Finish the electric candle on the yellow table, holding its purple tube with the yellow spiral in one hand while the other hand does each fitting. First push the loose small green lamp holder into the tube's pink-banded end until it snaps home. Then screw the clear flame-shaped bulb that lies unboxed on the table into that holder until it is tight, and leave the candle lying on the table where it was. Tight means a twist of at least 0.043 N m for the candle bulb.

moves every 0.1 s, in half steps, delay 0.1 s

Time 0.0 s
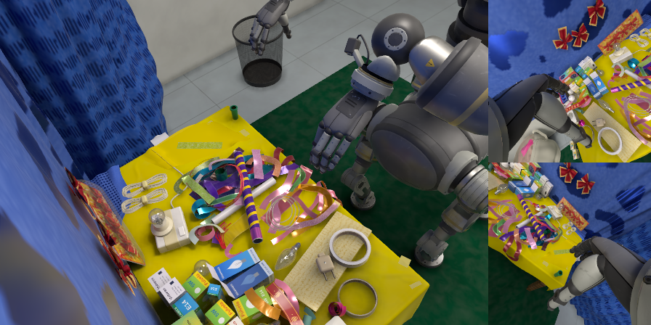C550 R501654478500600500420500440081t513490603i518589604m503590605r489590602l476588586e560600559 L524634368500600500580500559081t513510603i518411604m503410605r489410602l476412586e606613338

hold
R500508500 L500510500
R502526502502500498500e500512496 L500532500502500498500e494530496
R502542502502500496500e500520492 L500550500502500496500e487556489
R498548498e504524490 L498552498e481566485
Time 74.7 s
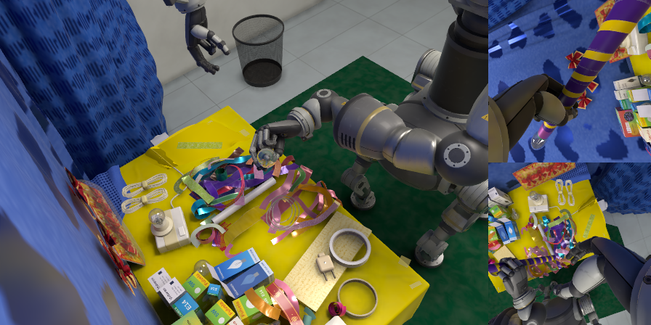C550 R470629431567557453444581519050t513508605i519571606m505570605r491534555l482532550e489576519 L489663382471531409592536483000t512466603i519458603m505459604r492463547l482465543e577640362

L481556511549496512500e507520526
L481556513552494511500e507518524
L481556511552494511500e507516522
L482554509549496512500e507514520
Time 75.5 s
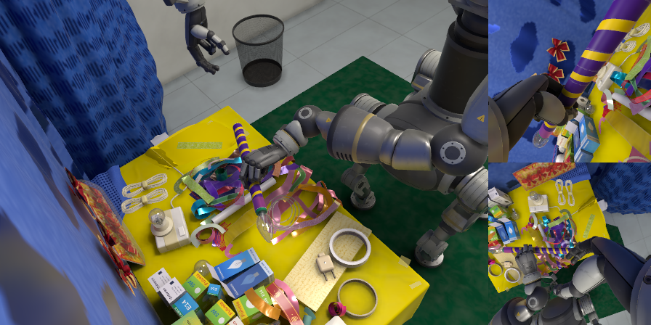C550 R470629431567557453444581519050t513508605i519571606m505570605r491534555l482532550e489576519 L480688388466580451583550525000t512466603i519458603m505459603r492463547l482465543e580647372

L490562505528498507500e499508522
L496554502e497506520
L498534500e495502514
L502514500
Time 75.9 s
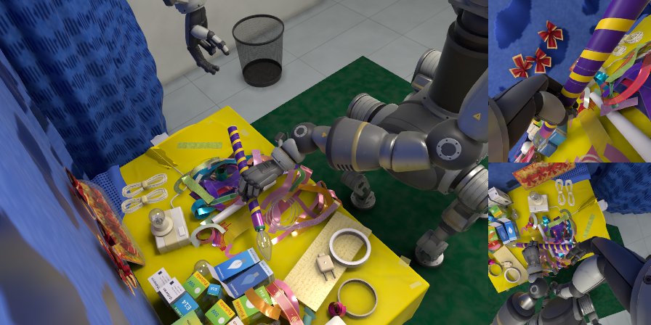C550 R470629431567557453444581519050t513508605i519571606m505570605r491534555l482532550e489576519 L478702389463587468580548537000t512466603i519458603m505459603r492463547l482465543e580648377

Li498505499
Lt501489496
hold
L500502500500498496500
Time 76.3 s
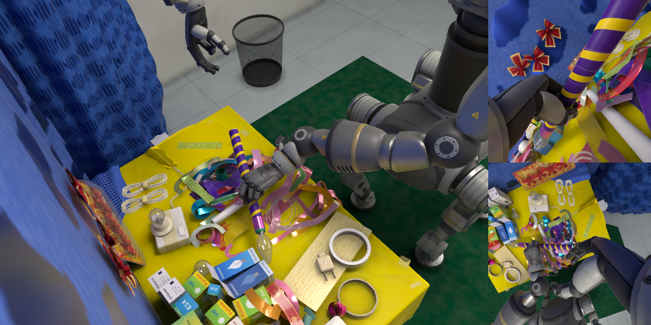C550 R470628431567557453444581519050t513508605i519571606m505570605r491534555l482532550e489576519 L478703389463587468580548537000t512466603i519457604m505459603r492463547l482465543e580648378

L500504500499498490500
L500506500499496482500
L502508502499496476500
L504508502498494470500e470480504
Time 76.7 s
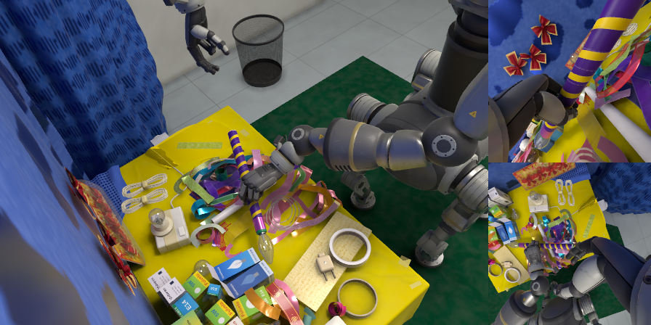C550 R470629431567557453444581519050t513508605i519571606m505570605r491534555l482532550e489576519 L478704389470589467582542538000t512466603i518457604m505459603r492463547l482465543e578648379

L504510500498494468500e458472504
L502512500498494470500e458470508
L504516502497494472500e461474512
L502520502499496478500e465478514
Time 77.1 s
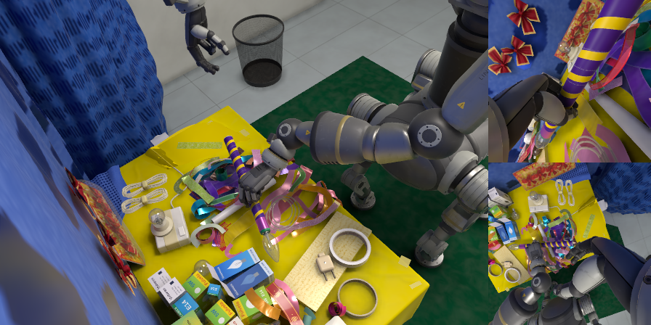C550 R470628431567557453444581519050t513508605i519571606m505570605r491534555l482532550e489576519 L480707389492593465588523541000t512466603i518457604m505459603r492463547l482465543e571643380

L500532500e477486519
L500534498
L500526500500500500500
L500516502
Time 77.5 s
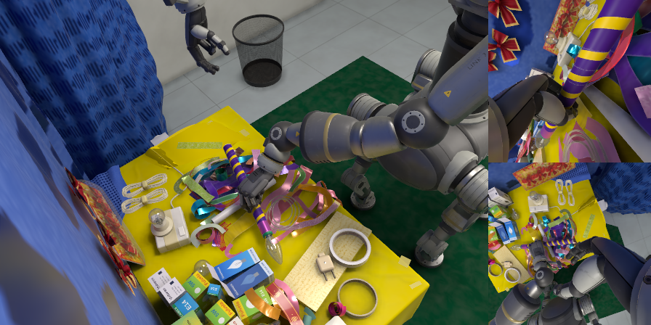C550 R470628431567557453444581519050t513508605i519571606m505570605r491534555l482532550e489576519 L480713389502593464589515543000t512466603i518457604m505459603r492463547l482465543e565640384

L500506500t502487495i500505498m499505498
L500502500
hold
hold
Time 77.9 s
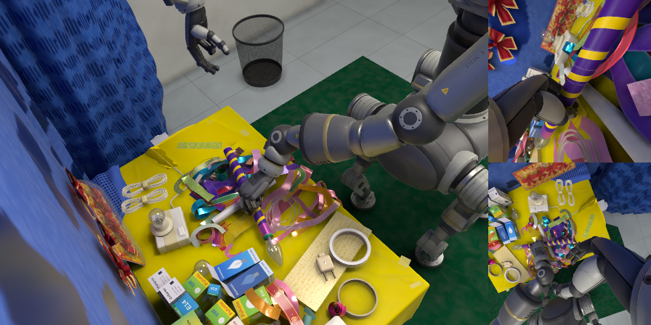C550 R470628431567557453444581519050t513508605i519571606m505570605r491534555l482532550e489576519 L480715389502593464589515543000t512466603i519457604m505459604r492463547l482465543e565640386

hold
L500504500
Lt501495498i500498500m500498499r499501501l500500501
Lt501509501i501487502m501486501r500502505l501502504
Lt500519502i502479502m501478502l500501505
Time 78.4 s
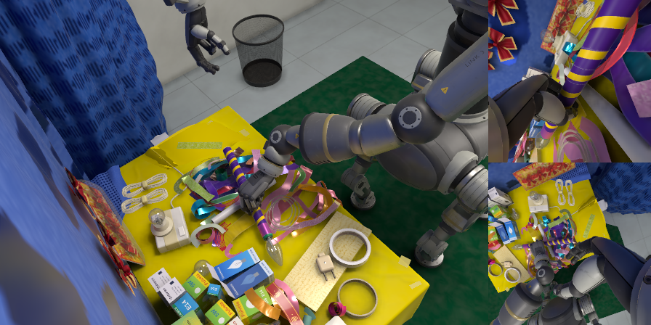C550 R470628431567557453444581519050t513508605i519571606m505570605r491534555l482532550e489576519 L480715390502593464589515543000t512466603i519457603m505459604r492464547l482465543e565640387

Lt500521502i502478502m501479502r500501504l501502506
Lt501521501i500483500
Lt502519501i499495500m500495500r500500502
Lt503517501i499500500l500500501
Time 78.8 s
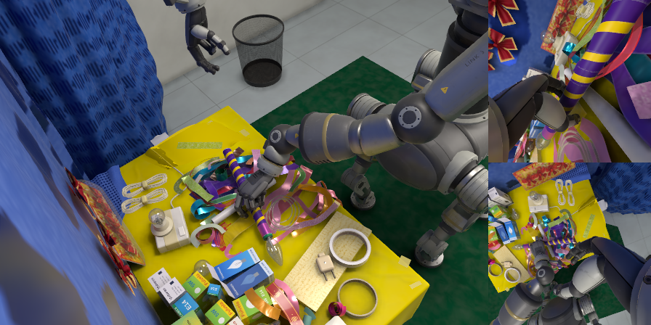C550 R470629431567557453444581519050t513508605i519571606m505570605r491534555l482532550e489576519 L480715390501593464589515543030t511478603i521435605m506436606r492465552l482467549e565640387

Lt504516501r500500502
hold
L504504498t505513501
L504486500t506511501r500501501
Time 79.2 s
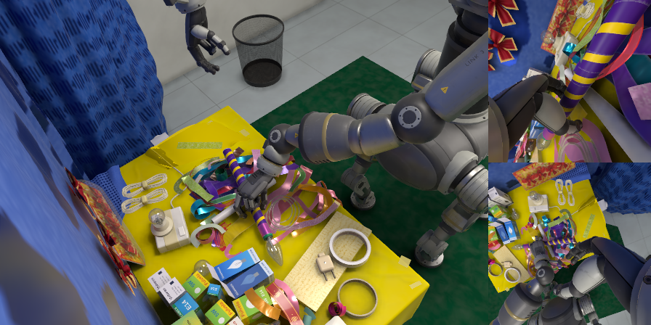C550 R470629431567557453444581519050t513508605i519571606m505570605r491534555l482532550e489576519 L480715390502593464589515543040t510487603i520435605m506435605r492465554l482467550e565640387

L504464504
L500442506t502498500
L504432506t498491500
L518428501t497490500e513494449
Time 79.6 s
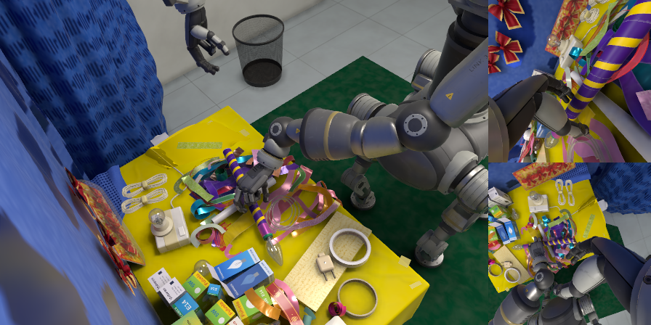C550 R470629431567557453444581519050t513508605i519571606m505570605r491534555l482532550e489576519 L480708391502593464589515543049t515497604i520435605m506435605r492466555l482467550e566640381

L536426494e521494437
L555426485t499496500
L569428479
L571432480
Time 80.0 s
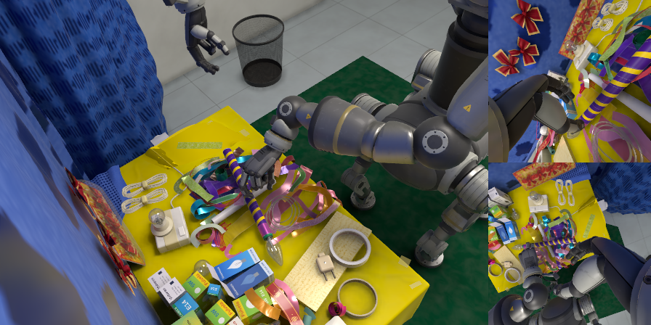C550 R470628431567557453444581519050t513508605i519571606m505570605r491534555l482532550e489576519 L488692389501593464589515543040t513487605i520435605m506435605r492466555l482467550e572639368

L565438479
L553452485e530492457
L537466490
L518482495
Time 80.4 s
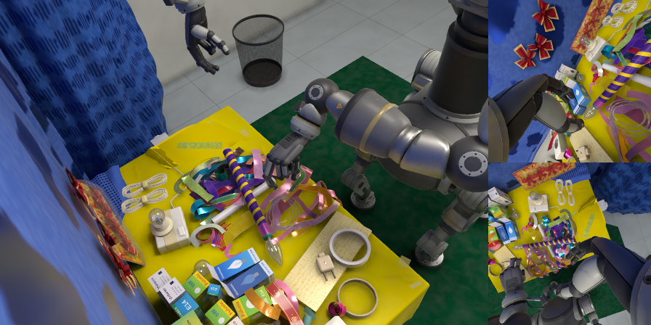C550 R470628431567557453444581519050t513508605i519571606m505570605r491534555l482532550e489576519 L502678385501593464589515543039t513486605i520435605m506435605r492466555l482467550e581639356

hold
hold
hold
hold
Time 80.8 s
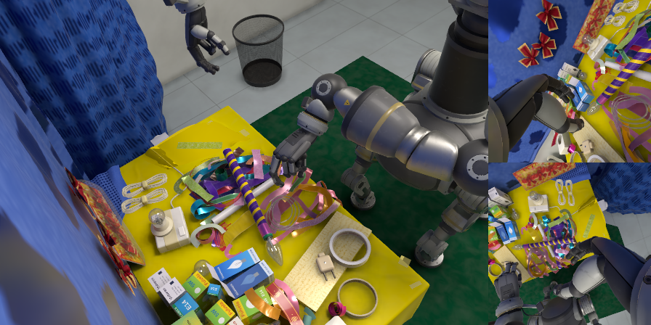C550 R470629431567557453444581519050t513508605i519571606m505570605r491534555l482532550e489576519 L504676384502593464589515543039t513486605i520435605m506435605r492466555l482467550e582638355

hold
hold
hold
hold
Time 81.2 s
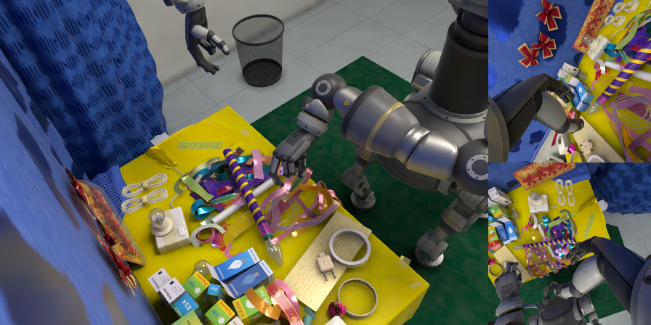C550 R470628431567557453444581519050t513508605i519571606m505570605r491534555l482532550e489576519 L504676385502593464589515543039t513486605i520435605m506435605r492466555l482467550e582638355

hold
hold
hold
hold
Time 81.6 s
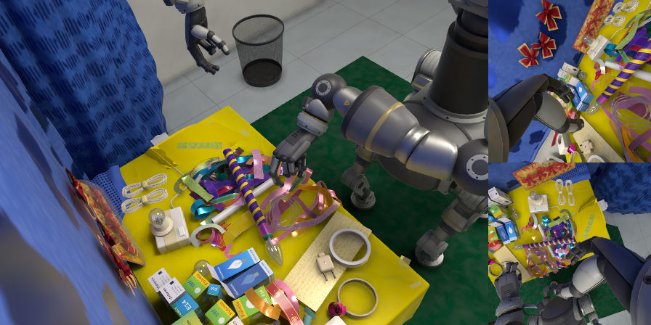C550 R470628431567557453444581519050t513508605i519571606m505570605r491534555l482532550e489576519 L504676385502593464589515543039t513486605i520435605m506435605r492466555l482467550e582638355

done
